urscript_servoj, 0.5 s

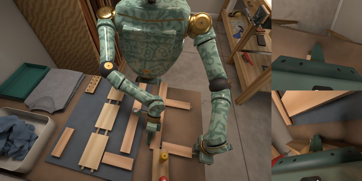R joints 79 -11 -107 62 61 -81 28, 563 97 819, 62 -3 -79, -79 1 -62, 0. L joints 55 32 -37 64 84 -116 -38, 574 347 819, 1 1 -100, 100 1 1, 0. Torso joints 315. Base. Camera 791 106 1569, -57 -17 -80, -24 97 -3
servoj([1.3759, -0.1910, -1.8714, 1.0899, 1.0635, -1.4178, 0.4818]) # right
rq_move(255) # right
servoj([0.9585, 0.5526, -0.6422, 1.1221, 1.4740, -2.0192, -0.6596]) # left
rq_move(255) # left
set_torso([0.315])
set_base([0.000, 0.000, 0.0000])

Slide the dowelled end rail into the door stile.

servoj([1.3726, -0.2069, -1.8675, 1.0678, 1.0588, -1.3970, 0.4648]) # right
servoj([0.9584, 0.5315, -0.6525, 1.1366, 1.4820, -2.0251, -0.6251]) # left
set_base([0.000, 0.000, -0.0003])
